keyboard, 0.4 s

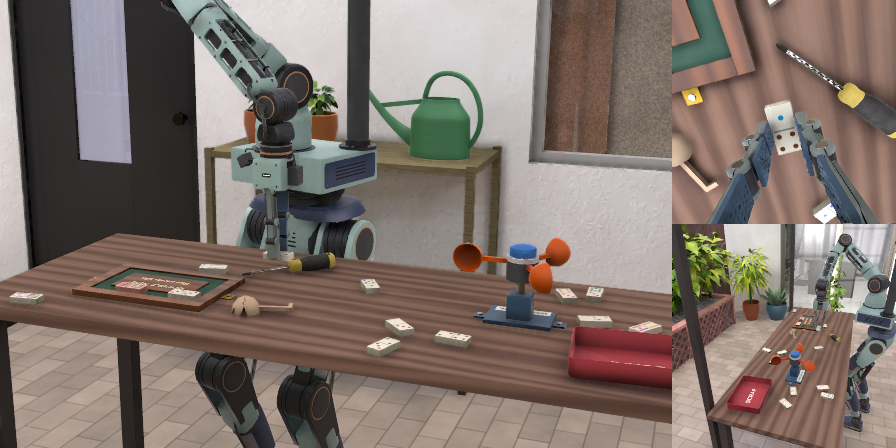R -115 510 1853, 0 100 0, 35 0 94, 27. Base. Camera 590, 0 24 97, 100 0 0

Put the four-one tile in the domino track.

> a96 w9 x27
